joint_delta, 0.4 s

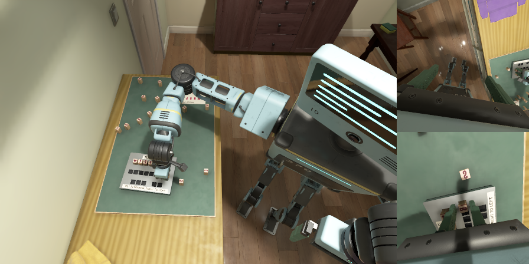R joints 62 94 -47 116 -92 79 -92, 363 -493 52, 1 0 -100, 90 43 1, 31. L joints 152 6 -80 66 -58 115 -109, 432 10 446, 0 0 -100, 0 -100 0, 110. Torso joints 427. Base. Camera 596 -184 949, -46 -29 -84, -54 84 0

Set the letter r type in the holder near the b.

R529537505509538519500500 L501500500500500500500500 B500500500
